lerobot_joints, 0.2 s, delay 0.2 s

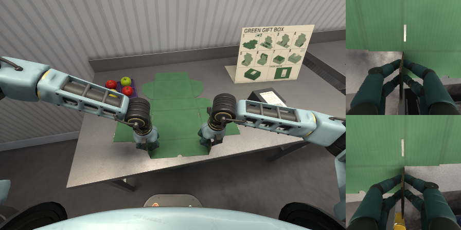R joints 66 51 -84 125 -109 88 -21, 364 -149 45, 0 0 -100, 7 -100 0, 0, tips 19 -6 130, 19 7 131, -19 7 131, -19 -6 131. L joints 110 30 -128 124 -91 58 2, 347 98 45, 0 0 -100, 7 -100 0, 0, tips 19 5 131, 19 -8 132, -19 -8 131, -19 5 131. Torso joints 672. Base. Head 0 54. Camera 127 -1 562, 58 0 -81, 0 -100 0
{"right_j1.pos": 66.4, "right_j2.pos": 51.0, "right_j3.pos": -84.1, "right_j4.pos": 124.9, "right_j5.pos": -109.4, "right_j6.pos": 88.4, "right_j7.pos": -20.6, "right_grip.pos": 0, "right_thumb_x.pos": 18.6, "right_thumb_y.pos": -5.8, "right_thumb_z.pos": 130.2, "right_index_x.pos": 18.6, "right_index_y.pos": 7.0, "right_index_z.pos": 130.8, "right_middle_x.pos": -18.6, "right_middle_y.pos": 7.1, "right_middle_z.pos": 130.5, "right_ring_x.pos": -18.6, "right_ring_y.pos": -5.7, "right_ring_z.pos": 130.7, "left_j1.pos": 109.9, "left_j2.pos": 30.4, "left_j3.pos": -128.1, "left_j4.pos": 124.4, "left_j5.pos": -90.6, "left_j6.pos": 57.6, "left_j7.pos": 2.1, "left_grip.pos": 0, "left_thumb_x.pos": 18.6, "left_thumb_y.pos": 4.7, "left_thumb_z.pos": 130.8, "left_index_x.pos": 18.6, "left_index_y.pos": -7.9, "left_index_z.pos": 131.5, "left_middle_x.pos": -18.6, "left_middle_y.pos": -7.9, "left_middle_z.pos": 130.5, "left_ring_x.pos": -18.6, "left_ring_y.pos": 5.0, "left_ring_z.pos": 130.6, "t1.pos": 672.0, "forward.pos": 0.0, "left.pos": 0.0, "turn_left.pos": 0.0, "pan.pos": 0.1, "tilt.pos": 54.1}

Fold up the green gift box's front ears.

{"right_j1.pos": 65.6, "right_j2.pos": 46.2, "right_j3.pos": -84.5, "right_j4.pos": 127.1, "right_j5.pos": -110.8, "right_j6.pos": 90.4, "right_j7.pos": -10.2, "right_grip.pos": 0, "right_thumb_x.pos": 18.6, "right_thumb_y.pos": 12.1, "right_thumb_z.pos": 120.2, "right_index_x.pos": 18.6, "right_index_y.pos": -22.0, "right_index_z.pos": 111.4, "right_middle_x.pos": -18.6, "right_middle_y.pos": -21.7, "right_middle_z.pos": 111.3, "right_ring_x.pos": -18.6, "right_ring_y.pos": 23.2, "right_ring_z.pos": 111.3, "left_j1.pos": 110.1, "left_j2.pos": 38.0, "left_j3.pos": -129.2, "left_j4.pos": 128.2, "left_j5.pos": -93.6, "left_j6.pos": 59.8, "left_j7.pos": -4.1, "left_grip.pos": 0, "left_thumb_x.pos": 18.6, "left_thumb_y.pos": -15.3, "left_thumb_z.pos": 119.4, "left_index_x.pos": 18.6, "left_index_y.pos": 23.7, "left_index_z.pos": 110.6, "left_middle_x.pos": -18.6, "left_middle_y.pos": 19.6, "left_middle_z.pos": 112.9, "left_ring_x.pos": -18.6, "left_ring_y.pos": -24.1, "left_ring_z.pos": 111.0, "t1.pos": 671.0, "forward.pos": 0.0, "left.pos": -0.1, "turn_left.pos": 0.0, "pan.pos": 0.2, "tilt.pos": 54.1}
